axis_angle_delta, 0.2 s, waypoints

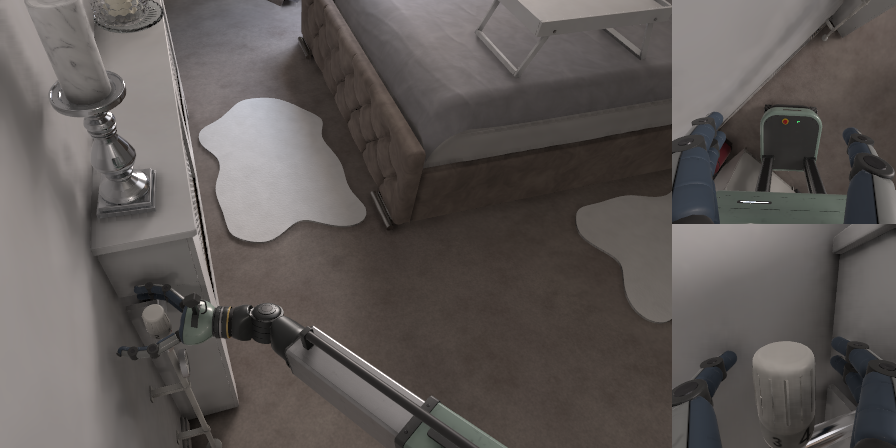R 860 -214 773, 88 48 0, 48 -88 0, 105, tips 0 -62 146, 12 60 147, -12 60 147. L 479 73 927, 1 0 -100, 0 -100 0, 126, tips 0 75 145, 12 -74 147, -12 -74 147. Camera 347 34 1612, 28 -59 -76, -88 -47 5

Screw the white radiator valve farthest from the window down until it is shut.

right position: -0.2 -1.4 0.0; rotation: 0.00 0.00 -1.00 16.5; gripper: 8.9; thumb: 0.0 0.5 -0.1; index: 0.0 -1.2 0.0; middle: 0.0 -1.1 0.0
left position: 0.0 0.0 0.0
